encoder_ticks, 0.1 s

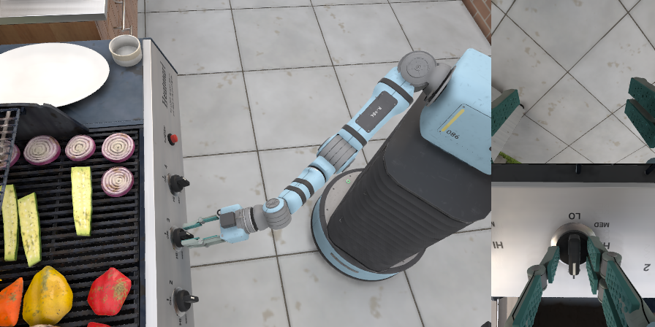R joints 56 9 39 -47 -47 58, 685 -442 821, 65 -66 -38, 71 71 0, 34. L joints 69 0 46 0 -114 0, 552 212 812, 0 0 -100, 0 100 0, 120. Torso joints 181. Camera 862 -207 1724, -42 -24 -87, -60 80 7
2686,2152,2497,1515,1518,2703,34,2828,2048,2570,2048,746,2048,120,181

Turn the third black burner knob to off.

2663,2147,2553,1533,1489,2672,74,2828,2048,2572,2048,745,2048,120,181
